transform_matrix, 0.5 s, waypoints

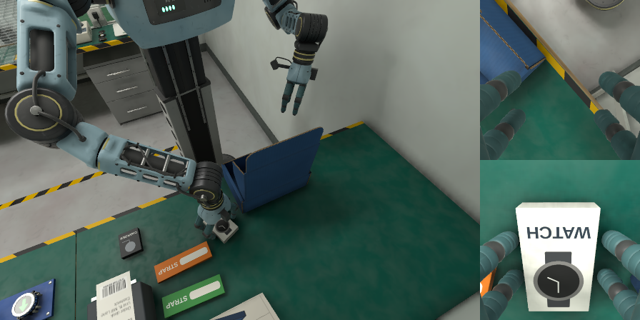R 452 -168 19, 0 0 -100, -22 98 0, 66, tips 19 -41 131, 19 41 131, -19 41 131, -19 -41 131. L 309 215 167, 11 -24 -96, -57 78 -26, 61, tips 19 39 131, 19 -39 131, -19 -39 131, -19 39 131. Base. Camera 724 -239 659, -53 31 -79, 56 83 -5
right matrix: -0.976 -0.219 -0.003 0.452 -0.219 0.976 -0.001 -0.168 0.004 0.000 -1.000 0.019; gripper: 0.066; thumb: 0.019 -0.041 0.131; index: 0.019 0.041 0.131; middle: -0.019 0.041 0.131; ring: -0.019 -0.041 0.131
left matrix: -0.814 -0.570 0.113 0.309 -0.579 0.780 -0.238 0.215 0.048 -0.259 -0.965 0.167; gripper: 0.061; thumb: 0.019 0.039 0.131; index: 0.019 -0.039 0.131; middle: -0.019 -0.039 0.131; ring: -0.019 0.039 0.131
base: 0.000 0.000 0.000

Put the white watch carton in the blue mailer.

right matrix: -0.976 -0.218 -0.003 0.452 -0.218 0.976 -0.001 -0.168 0.003 -0.001 -1.000 0.019; gripper: 0.040; thumb: 0.019 -0.033 0.131; index: 0.019 0.033 0.131; middle: -0.019 0.033 0.131; ring: -0.019 -0.037 0.131
